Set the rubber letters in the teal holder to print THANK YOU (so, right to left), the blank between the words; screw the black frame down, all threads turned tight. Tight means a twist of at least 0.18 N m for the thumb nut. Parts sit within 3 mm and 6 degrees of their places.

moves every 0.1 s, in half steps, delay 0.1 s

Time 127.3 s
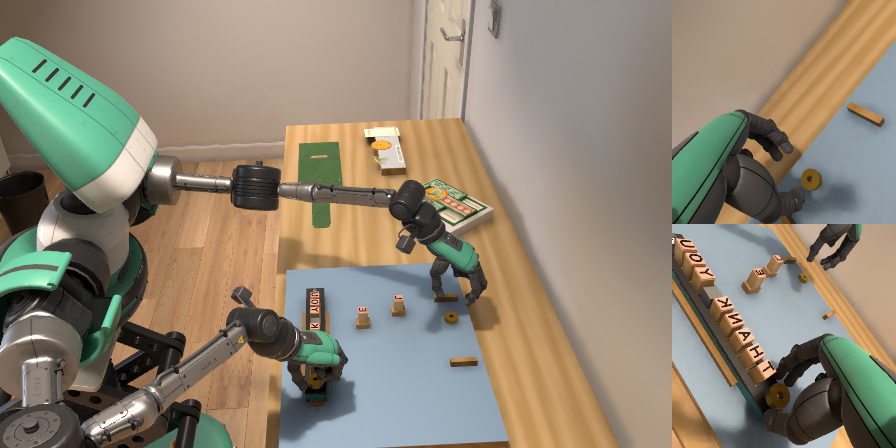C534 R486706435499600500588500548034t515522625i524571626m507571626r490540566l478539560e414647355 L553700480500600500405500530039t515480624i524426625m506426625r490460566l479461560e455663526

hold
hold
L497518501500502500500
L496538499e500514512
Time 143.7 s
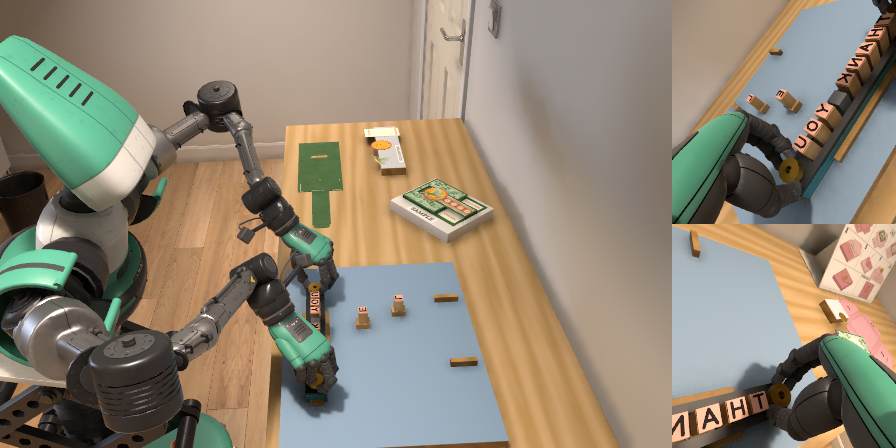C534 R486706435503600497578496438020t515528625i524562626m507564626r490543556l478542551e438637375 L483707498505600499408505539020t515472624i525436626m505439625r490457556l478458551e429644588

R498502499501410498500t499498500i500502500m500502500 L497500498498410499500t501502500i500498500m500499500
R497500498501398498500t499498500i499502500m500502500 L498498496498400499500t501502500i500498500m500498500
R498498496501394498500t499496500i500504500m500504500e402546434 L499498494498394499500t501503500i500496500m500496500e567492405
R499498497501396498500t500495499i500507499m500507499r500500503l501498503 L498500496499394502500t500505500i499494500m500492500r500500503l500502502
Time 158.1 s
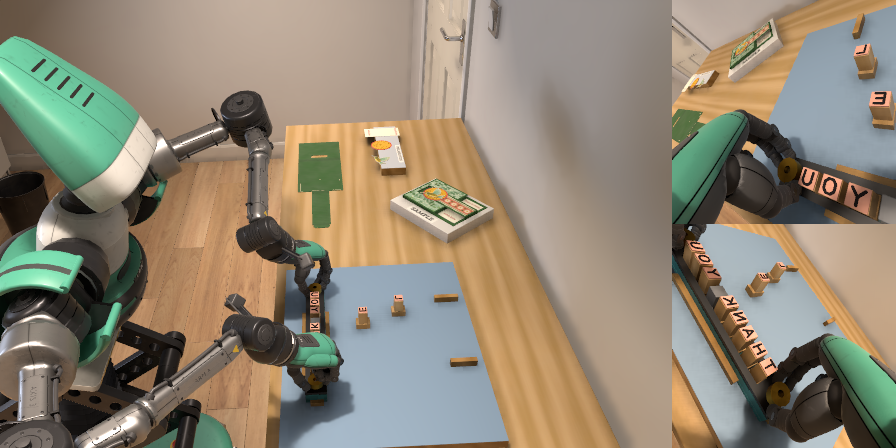C534 R486707435504600502585496553020t515528624i524564625m507563625r490540563l479539557e411652354 L482707498503600504433505426021t515472624i524436626m506436625r490460563l479461557e448638558

R497500501499572502500l500500498 L500498500500572500500m500505498r500500497l500500498
R496500502499594502500t502513497m500493498r500500497l500500498 L499500502501594498500r500500497l500500498e455494580
R498498503500606500500 L499500502501606498500
R499498502500612500500r500501497l500501498e602462567 L499500502503612499500r500499497l500499498e434510598
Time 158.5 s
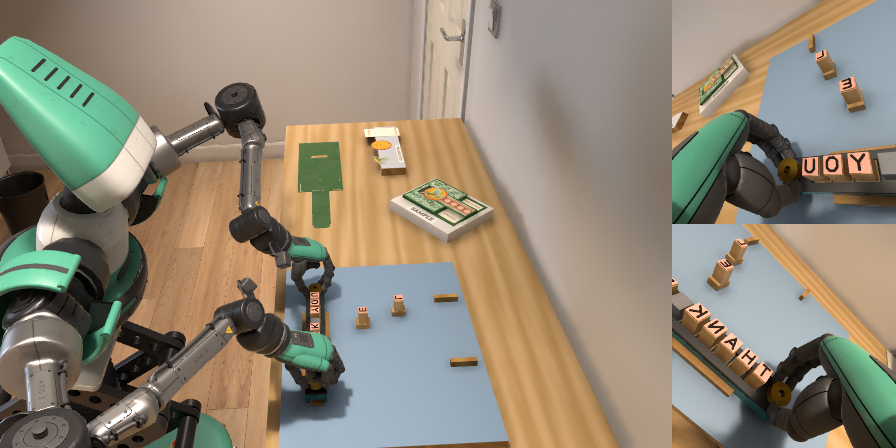C534 R486707435503600501600497503020t514529624i524564625m506564625r490540560l479539554e422647359 L483708498505600502404505471021t516472624i524437626m506437625r490460559l479460554e440636573

R499500502499608502500 L500500500503608499500t501488497l500499498
R499500502497596501500 L500500500500594500500t501486496i499508498m500505498
R497500501497572501500r499501499l500501499e561486557 L500500500498568499500r500499499l500499499e462512544
R497498501499538502500 L500500500498536499500i499509498l500499499
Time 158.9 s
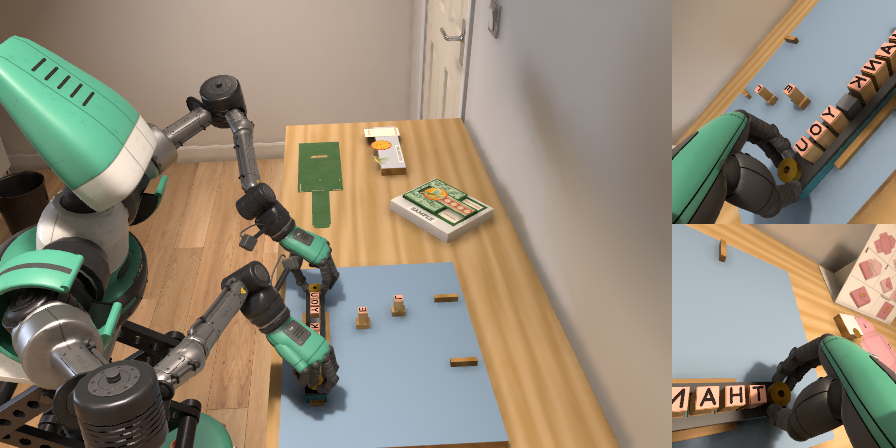C534 R486706435504600498578496438020t514529624i524564625m506564625r490541557l479540552e438643372 L483708498504600499408504539020t516472624i524437626m506437625r490459557l478459552e429640587

Lt500488497i499507498r500499499
Rm500492497r500501499l500501499 Lt500490498i499506498m500503499r499499499
Li499506498m500504499r499498499
Rt501510497i499494498m500494497 Lt501491498i499505499m500503499r500499500
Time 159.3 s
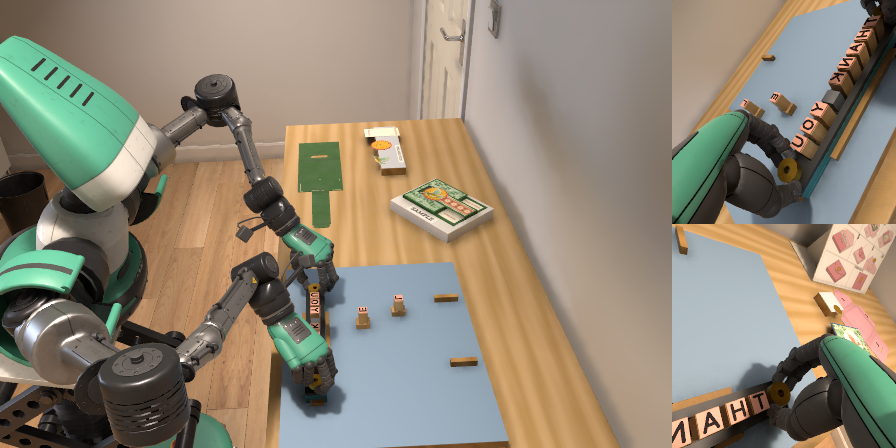C534 R486706435503600497572496430020t515529624i524564625m507564625r490542556l478542551e440642374 L483708498505600498412505547021t515472624i524437626m506437625r490458556l478458551e428640588

R497500501500492500500t500504499i500498499m500498499 L498500499500492500500t500496499i500502499m500501499
R497500501500480500500t500499500i500501500m499500500r500499501l500499501 L498500499500480500500t500500499i500499500m500499500r501501500
R498500499500456500500i500501500m500501500 L498500499500458500500t500501500i500499500m500499500r500501500
R500500500500432500500t500498500i500501500m500502500 L498500499500434500500t501502500i500498500m500499500e540484457
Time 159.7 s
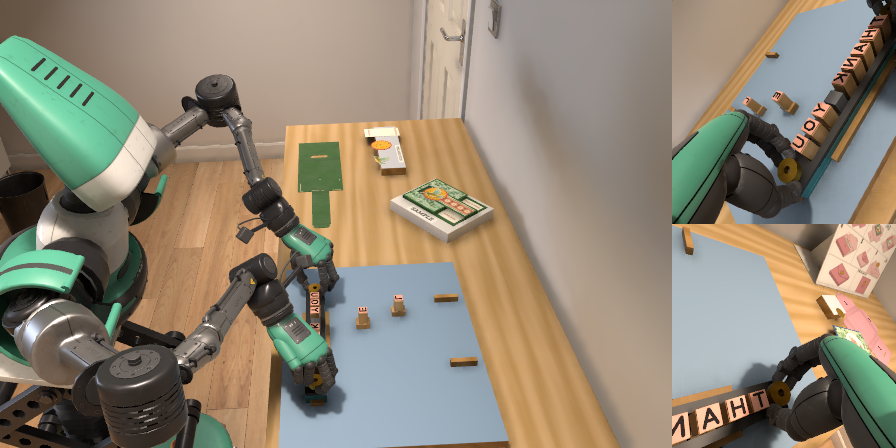C534 R485706435503600497578496437023t515528624i524566625m506565626r490542557l478541551e437643371 L483708498505600498408505539023t515473624i524436626m507436625r490458556l478458551e430640586

R500498500500412500500t500497500i500502500m500503500 L498498499499412502500t501502500i500497500m500498500
R498498499501400498500t500495500i500504500m500506500r500500501l501500501e404526430 L498498499499398502500t500505500i500494500m500495500r500500501l500501501e563480415
R499500497501394498500i499505500r500500502l501499504 L498498499500392500500t500503500i500494500m500495500r500500503l500502504
R501498498501394498500t500498500i499503500m500503500r500501504l501499503 L498498499500394500500i500496500r500501503l500501503e558496400
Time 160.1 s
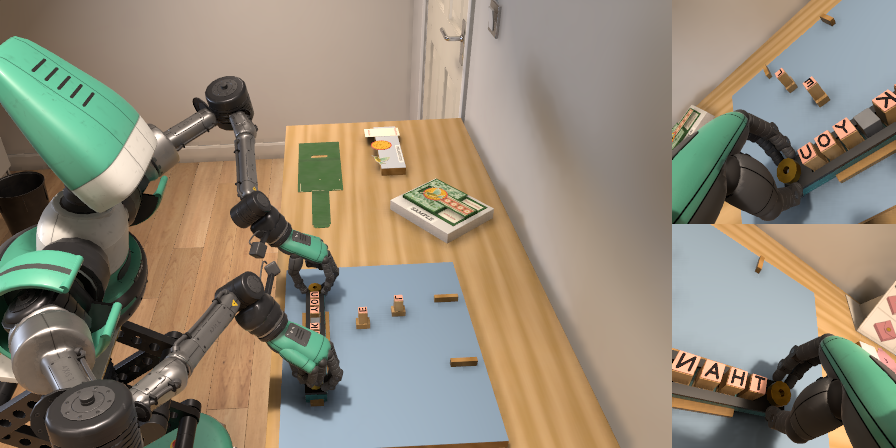C534 R485707435503600499599497484028t515525624i524568625m506568625r490541557l478541552e425646361 L482708498504600500401504488028t516476624i524433626m507433625r490458556l478458551e438637576

R503500499501408498500r500500504 L500498500500408500500i500499500r500501507l501501505
R504498501502428497500l501498503 L502500501500428500500r500501505
R503498499504458498500r500500502 L500498500500458500500l500500503
R500498500503482499500r500500502 L499500502502482501500r500500502l500500502
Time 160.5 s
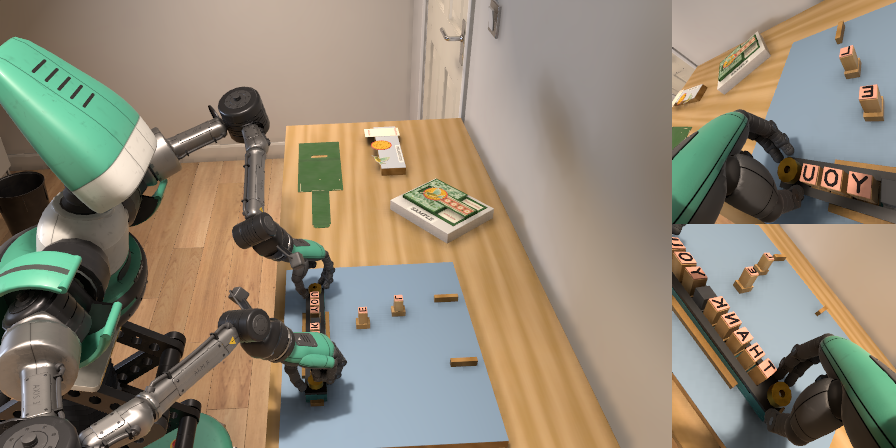C534 R486707435504600502587496550034t515523624i523571625m506571625r490541562l479539556e411652354 L483707498504600503430505428034t515478624i524429626m507429625r490459563l478460557e448638559

Rr500500502l500500502 Lr500500502
Rr500500502 Lr500500502
Rr500500502 Ll501500501
Rt500505500i500495500m500495500r500499502l500501501 Lt500496500i500506500m500505500l501501501
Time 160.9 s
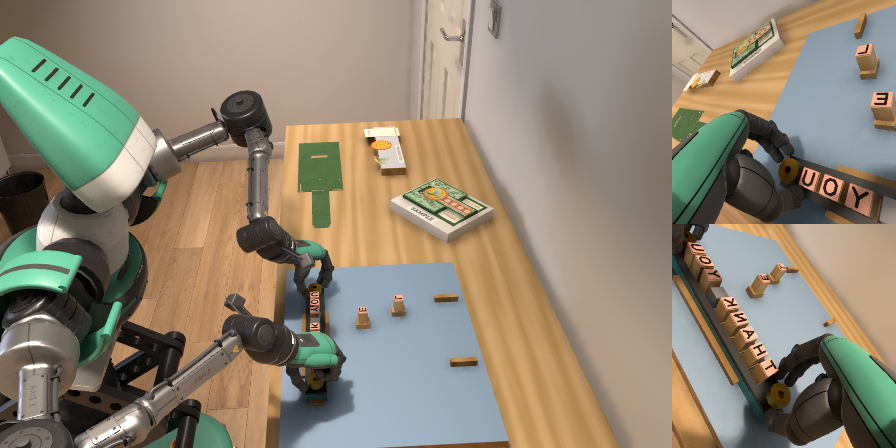C534 R486707435504600503585495553034t515523624i523571625m506571625r490541565l479538559e411652354 L482707498503600504433505426034t515478624i524429626m507429625r490460566l478460559e448638558

hold
Ri500495500m500495500 Lt500496500i500506500m500505500
Rt500504500i500495500m500494500 Lt499497500i500506500m500505500
Rt500499500i500495500m500495500 Lt499497500i500506500m500505500
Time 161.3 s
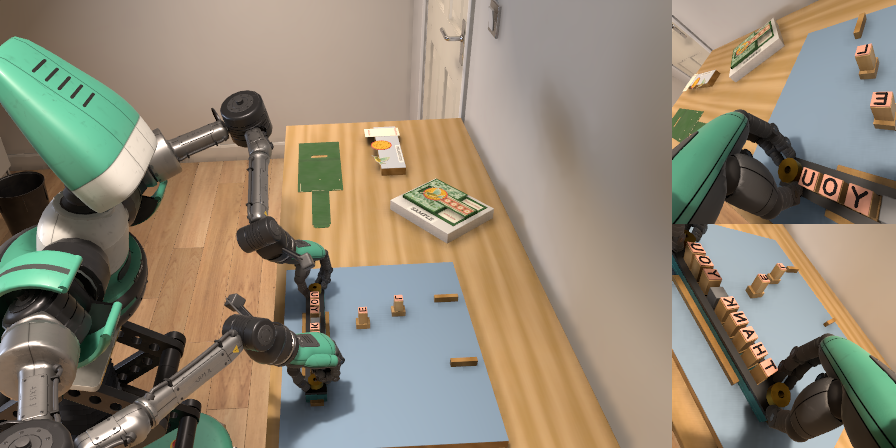C534 R486707435504600503585495553024t515527624i523566625m506566626r490540566l479539559e411652354 L482707498503600504433505426024t516474624i524435626m507434625r490460566l479461559e448638558

Ri500495500m500499500 Lt500496500i499501499m500505500
Rt500505499i500498499m500498498 L498500499t500499500i499504499m500501500
Rt501512497i499497498m500496497r500500497l500500498 Lt501494499i499506499m500502499r500500499
Rm500495498l501500497 Lt501490497i499509498m499504497r500500497l500500497
Rt501509498i499496499r500500497 Lt501489497m499505497l501500497
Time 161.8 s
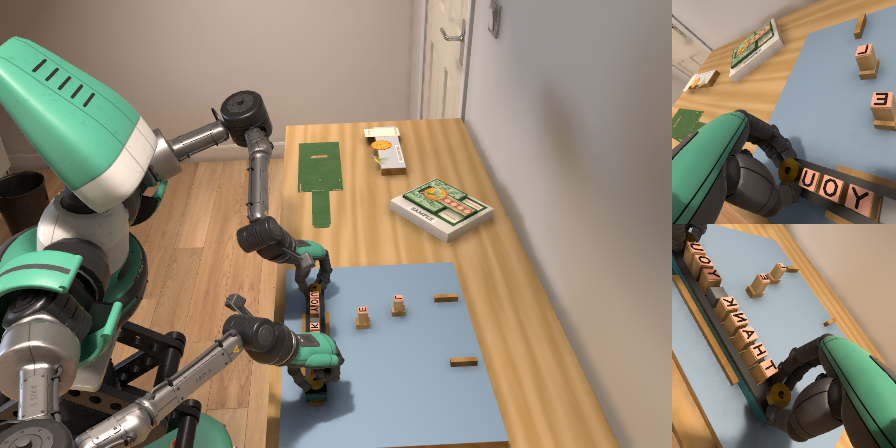C534 R486707435503600503585496553021t515528624i524564625m506564625r490540565l478539558e411652354 L482707498503600504433505426021t515473624i524437626m507437626r490460565l479461559e448638558

R500500500500514500500i499495499m500494498r500500497l501501497 L498500499500514500500r500500497
R497500501499540502500r500500497e514486507 L498500499500542500500m500504499r500500497l501499497e484486532
R497500501499570502500t501509498r500500497l500500498 L500500500500570500500t501491498m500503500
R496498502499592502500t501511497i499495498r500500497l500500498 L500500500500592500500m500503499r500500497l500500498
